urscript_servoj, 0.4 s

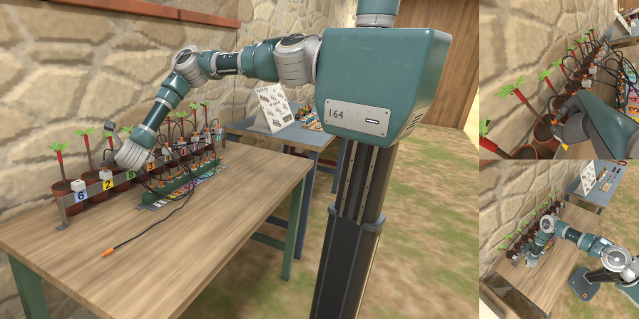R joints 60 80 -106 87 -152 85 28, 344 -688 161, 43 -73 -54, -86 -51 0, 1, tips 16 36 124, 16 58 125, 7 45 62, -11 43 56, -22 41 51. Torso joints 829. Base. Camera 688 250 558, -68 -64 -37, -70 71 6
servoj([1.0385, 1.4011, -1.8449, 1.5161, -2.6602, 1.4862, 0.4920])
rq_move(253)
set_thumb([0.016, 0.036, 0.124])
set_index([0.016, 0.058, 0.125])
set_middle([0.007, 0.045, 0.062])
set_ring([-0.011, 0.043, 0.056])
set_little([-0.022, 0.041, 0.051])
set_torso([0.829])
set_base([0.000, 0.000, 0.0000])

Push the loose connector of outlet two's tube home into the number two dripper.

servoj([1.0332, 1.3939, -1.8463, 1.5097, -2.6594, 1.4837, 0.4979])
rq_move(255)
set_thumb([0.015, 0.045, 0.121])
set_index([0.017, 0.049, 0.122])
set_ring([-0.011, 0.044, 0.056])
set_little([-0.021, 0.041, 0.051])
